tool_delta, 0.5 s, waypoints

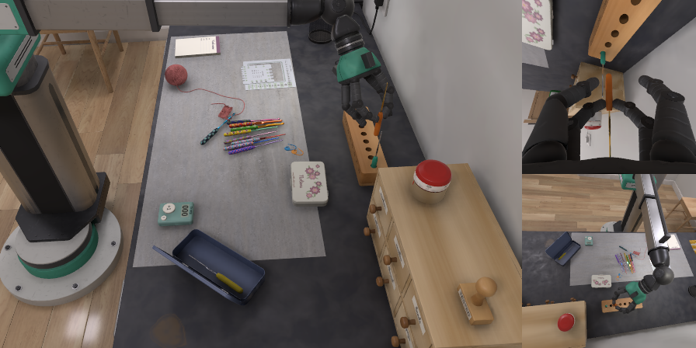R 234 642 763, 34 74 -58, 86 0 51, 57, tips 18 -21 147, 18 52 151, -18 12 145, -18 -12 145. Camera 801, -2 73 68, 100 3 0

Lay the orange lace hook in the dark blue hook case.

R514492488499501512475t500507499i500481500m500495498r500505498
